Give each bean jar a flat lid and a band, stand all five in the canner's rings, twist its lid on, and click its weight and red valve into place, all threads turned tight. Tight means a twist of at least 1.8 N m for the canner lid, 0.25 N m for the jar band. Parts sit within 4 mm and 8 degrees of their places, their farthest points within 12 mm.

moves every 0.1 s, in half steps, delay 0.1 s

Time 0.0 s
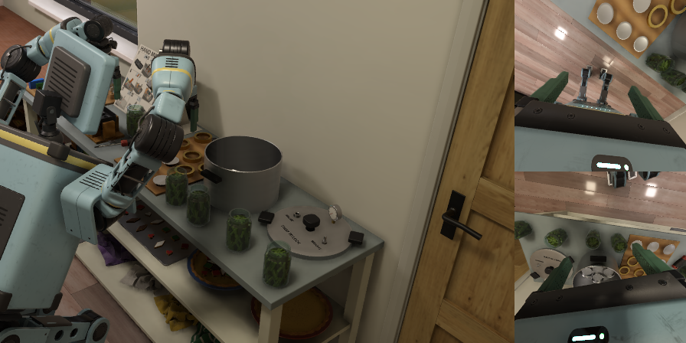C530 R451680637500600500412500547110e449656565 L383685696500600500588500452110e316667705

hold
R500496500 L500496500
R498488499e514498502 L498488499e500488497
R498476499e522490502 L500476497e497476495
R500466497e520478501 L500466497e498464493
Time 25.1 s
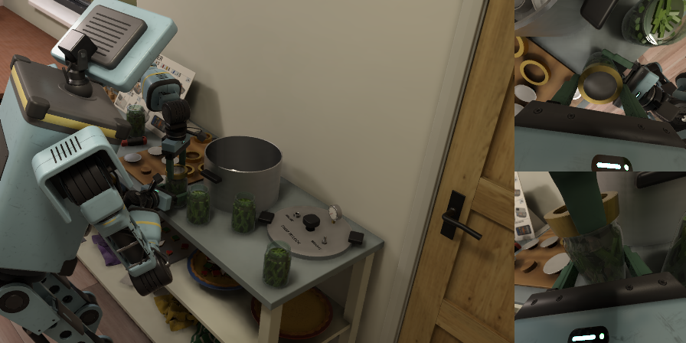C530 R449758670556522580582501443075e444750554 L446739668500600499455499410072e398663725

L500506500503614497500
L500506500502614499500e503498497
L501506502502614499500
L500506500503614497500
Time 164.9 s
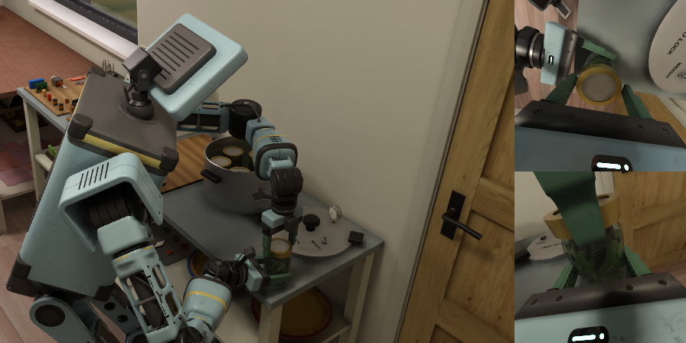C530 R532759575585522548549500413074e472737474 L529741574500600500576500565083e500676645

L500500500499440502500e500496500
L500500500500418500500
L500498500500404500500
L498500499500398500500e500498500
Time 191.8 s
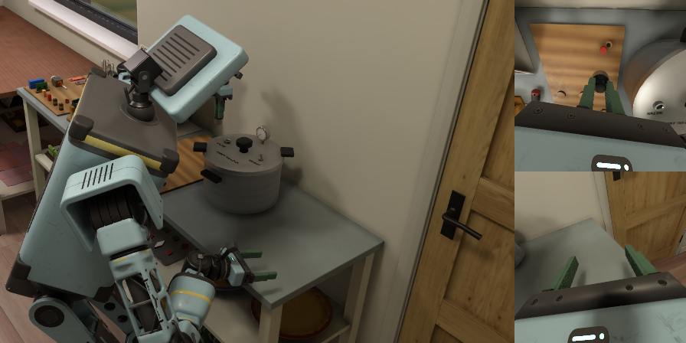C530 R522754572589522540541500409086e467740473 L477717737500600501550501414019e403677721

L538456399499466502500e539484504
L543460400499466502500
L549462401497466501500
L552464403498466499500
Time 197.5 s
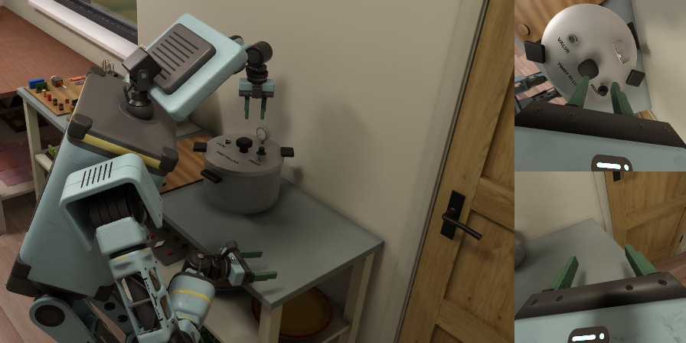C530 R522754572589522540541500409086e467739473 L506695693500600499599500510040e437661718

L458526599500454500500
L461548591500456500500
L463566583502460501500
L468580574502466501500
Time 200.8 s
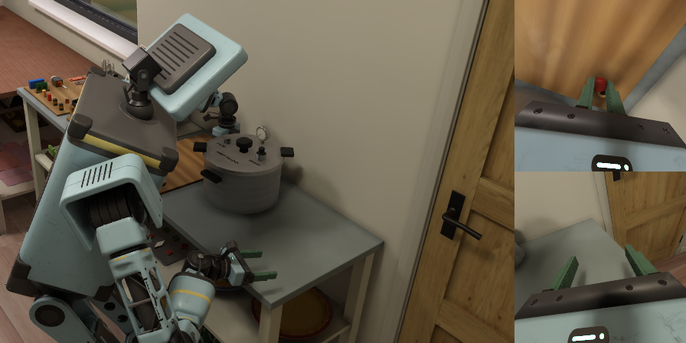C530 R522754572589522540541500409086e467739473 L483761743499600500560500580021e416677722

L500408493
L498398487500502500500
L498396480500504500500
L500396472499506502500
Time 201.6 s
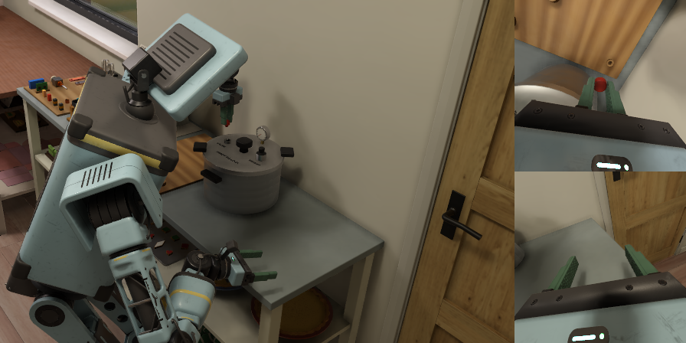C530 R522754572589522540541500409086e467739473 L484720734500600500565500576021e408674721

L501454410499518502500
L503488404499518502500
L503516407500518500500
L502528425498514499500
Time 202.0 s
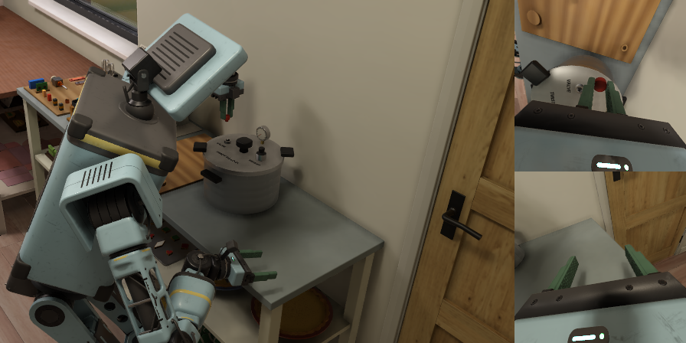C530 R522754572589522540541500409086e467739473 L484710716500600501574500568021e410673721

L501528447497510501500
L501516475
L500506493
L500502500
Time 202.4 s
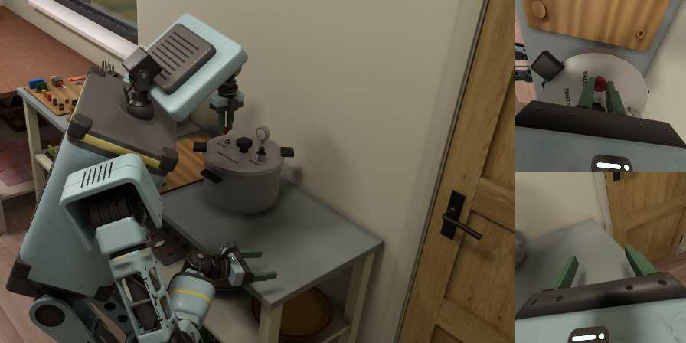C530 R522754572589522540541500409086e467739473 L484715704499600500579500562021e411673722

hold
hold
hold
L506506494
L510514487
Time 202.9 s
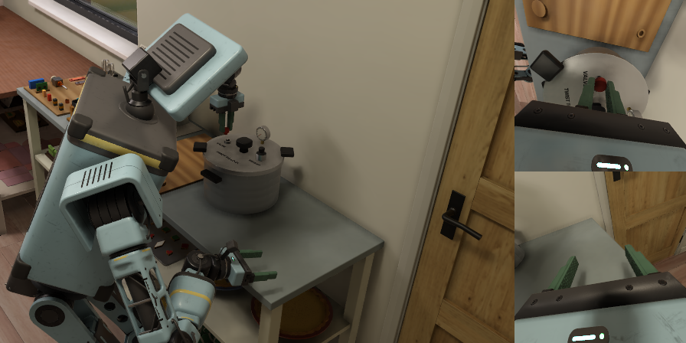C530 R522754572589522540541500409086e467739473 L484715704499600500579501562021e411673722

L510520487
L507522492
L502522497
L501518498
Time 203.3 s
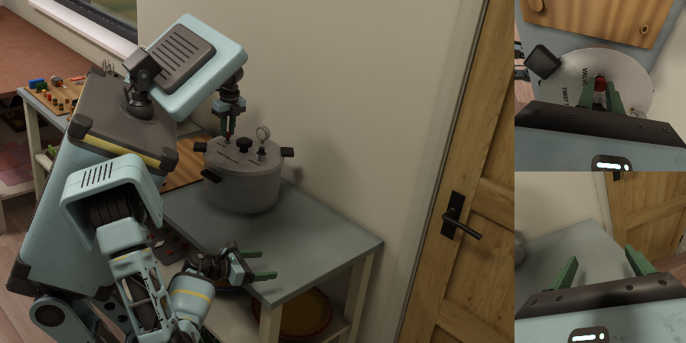C530 R522754572589522540541500409086e467739473 L486719701499600500579501562021e413673722

L500512500
hold
hold
L500518500
L500526500
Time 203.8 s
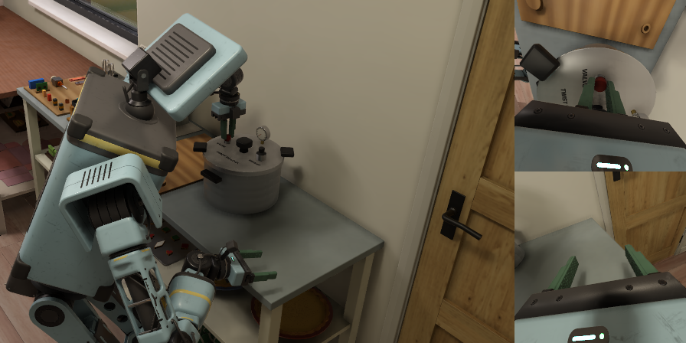C530 R522754572589522540541500409086e467739473 L486721701500600500579500562021e413673722

L500526500
L499530502500500500500
L499532502
L499532502
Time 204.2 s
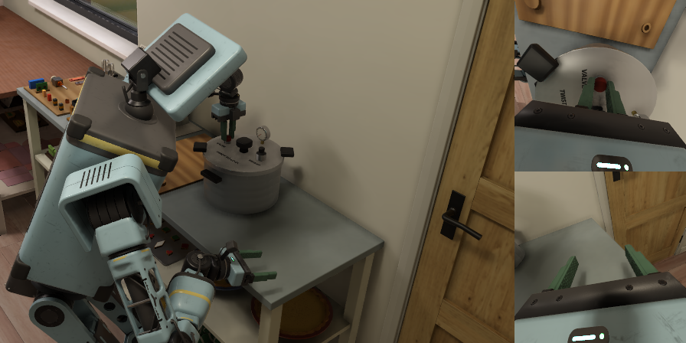C530 R522754571589522540541500409086e467739473 L486722701500600500579499562021e412674722

hold
hold
L499516502
L499504502
L499498502
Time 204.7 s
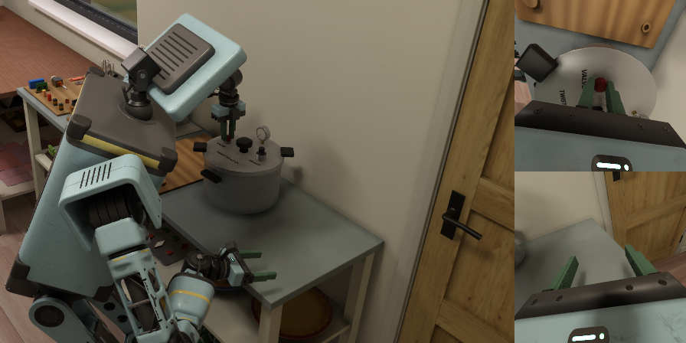C530 R522754571589522540541500409086e467740473 L486722701501600501579499562021e412674722

L499496502
hold
hold
hold
L499496502500500500519
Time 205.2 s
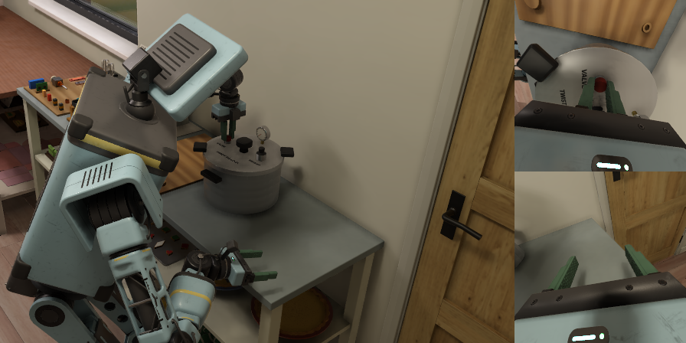C530 R522754572589522540541500409086e467739473 L486722701500600500579500562021e412674722

hold
hold
L500498500
hold
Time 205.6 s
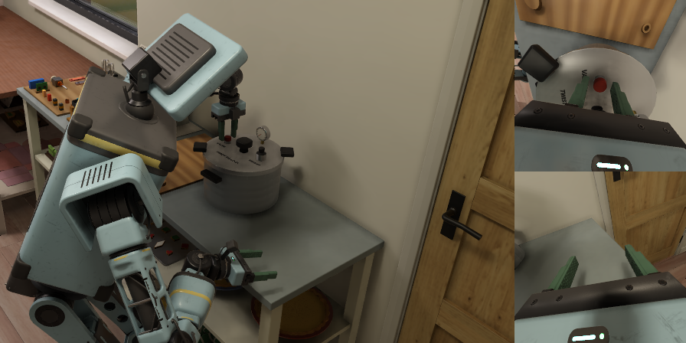C530 R522754572589522540541500409086e467739473 L486721701500600500579500562040e412674722

hold
hold
L498484499
L494466494
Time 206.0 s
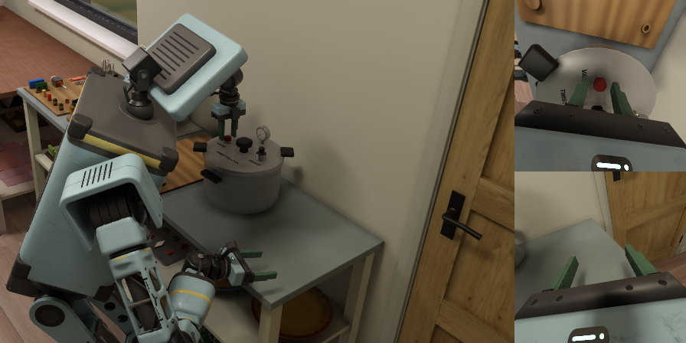C530 R522754572589522540541500409086e467739473 L486721701500600500579500562040e412674722

L482446483
L469434470
L456436460
L449448456
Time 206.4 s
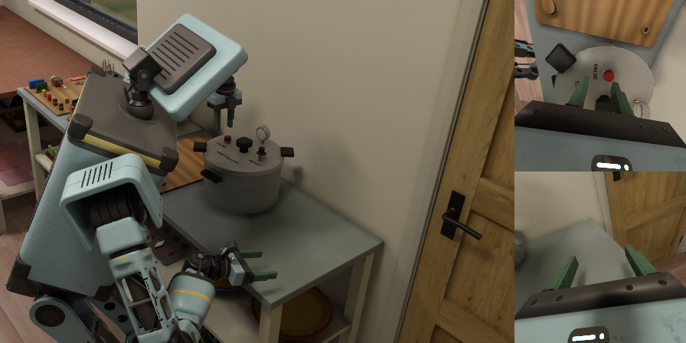C530 R522754572589522540541500409086e467739473 L481709697500600500579500562040e411673722

L457464463
L470478473
L485490486
L496496495
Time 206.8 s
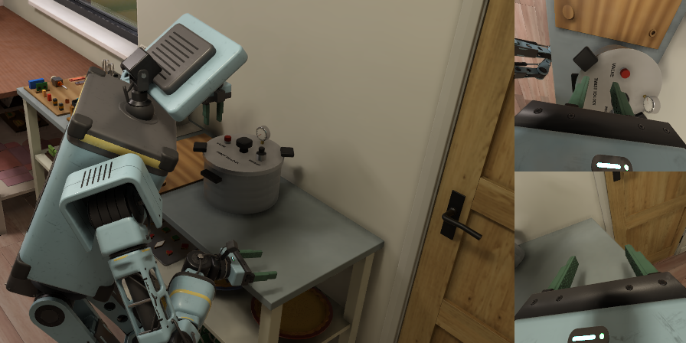C530 R522754572589522540541500409086e467739473 L473701690500600500579500562040e408672721

hold
hold
hold
hold
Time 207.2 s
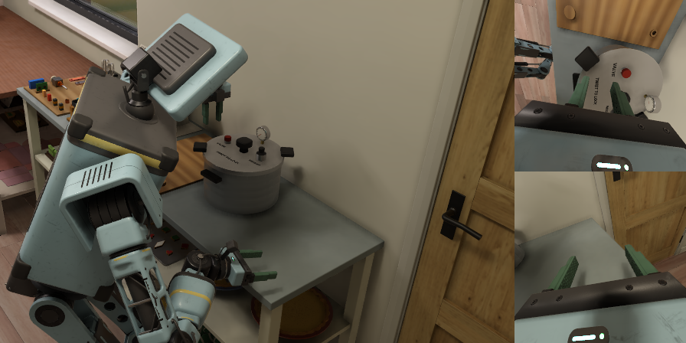C530 R522754572589522540541500409086e467739473 L473701689500600500579500562040e408672721

hold
hold
hold
hold
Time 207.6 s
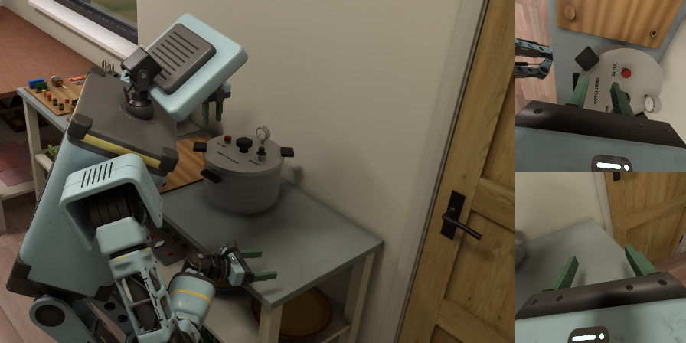C530 R522754572589522540541500409086e467739473 L473701689500600500579500562040e408672721

done
